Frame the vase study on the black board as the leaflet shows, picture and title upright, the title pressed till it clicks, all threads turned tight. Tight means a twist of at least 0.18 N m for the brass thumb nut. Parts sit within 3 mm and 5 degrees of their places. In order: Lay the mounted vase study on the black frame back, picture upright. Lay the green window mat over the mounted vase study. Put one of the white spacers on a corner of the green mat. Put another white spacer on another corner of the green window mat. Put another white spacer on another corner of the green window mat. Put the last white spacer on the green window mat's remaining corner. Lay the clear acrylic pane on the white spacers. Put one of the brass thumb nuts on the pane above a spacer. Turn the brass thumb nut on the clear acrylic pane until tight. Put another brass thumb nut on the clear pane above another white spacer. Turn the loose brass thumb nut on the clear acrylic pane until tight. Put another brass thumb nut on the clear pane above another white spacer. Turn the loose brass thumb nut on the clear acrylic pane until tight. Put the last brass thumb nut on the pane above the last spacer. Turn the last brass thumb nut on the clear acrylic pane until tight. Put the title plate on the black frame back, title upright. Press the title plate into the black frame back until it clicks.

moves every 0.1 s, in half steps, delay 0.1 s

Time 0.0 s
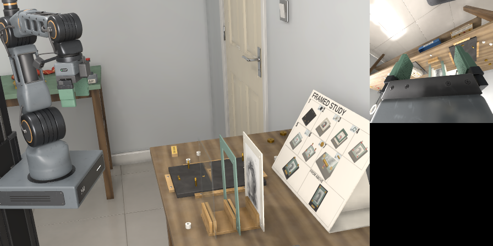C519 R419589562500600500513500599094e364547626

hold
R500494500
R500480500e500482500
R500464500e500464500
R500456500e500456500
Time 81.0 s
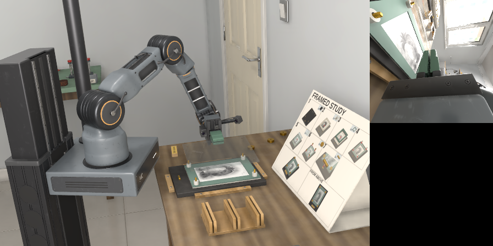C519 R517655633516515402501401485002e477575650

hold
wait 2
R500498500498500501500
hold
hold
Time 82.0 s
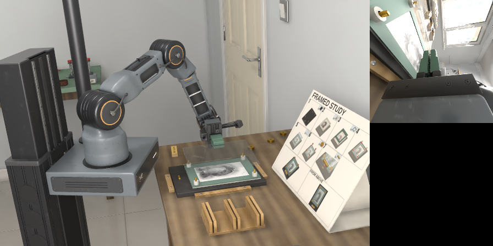C519 R518661632517509402501400491002e479582652

R499524498
R500516500
R498510501
R497508503
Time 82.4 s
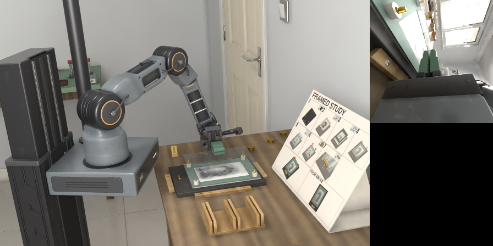C519 R517665632517508402501400492002e480586653

R499510503
R500510500
R501508497
R501506497
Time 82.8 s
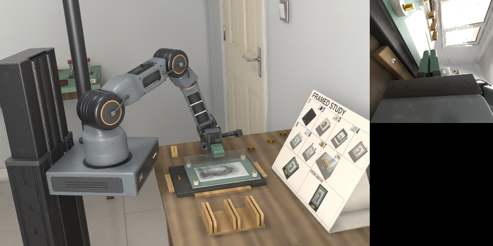C519 R517667633517508402501400492002e481588653

R500504500503500501500
R497504503505500502500
R498506501507500501500
R500506500509500500500
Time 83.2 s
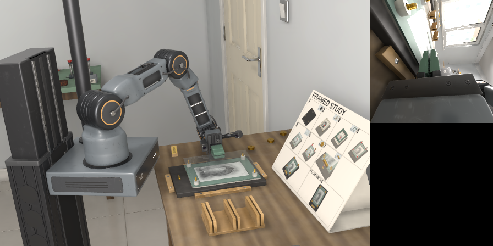C519 R517668633517510402501400490002e480588653

hold
hold
R500504500
hold
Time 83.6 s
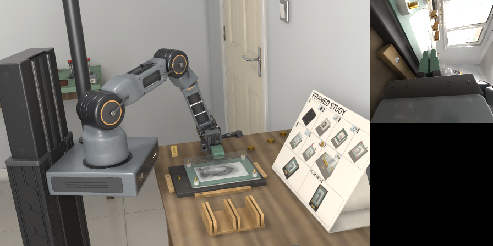C519 R517668633517511402501401489002e480588653

R503502501503502501500
R503500501500502500500
R499500498500500500500
R497500497
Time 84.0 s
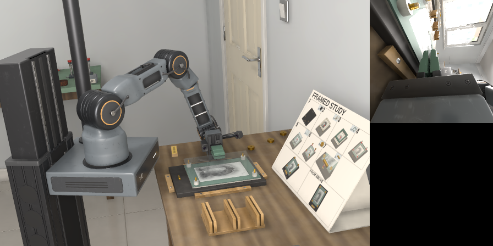C519 R517668633516510402501400490002e481589653

R499500498
R504500500
R501500502
hold
